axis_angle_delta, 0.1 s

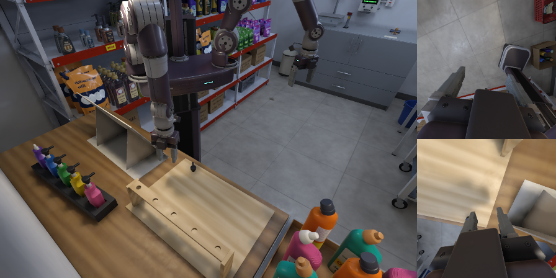R 349 -180 134, 2 -3 -100, -56 -83 1, 46. L 239 500 295, 0 0 -100, 0 -100 0, 94. Base. Camera 1009 -270 762, -72 29 -64, 37 93 1

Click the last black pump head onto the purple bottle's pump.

right position: -0.4 6.3 -2.5; rotation: 0.57 0.34 -0.74 2.7
left position: 0.0 0.0 0.0; rotation: -0.89 -0.46 -0.03 0.1
base: 0.0 0.0 0.0
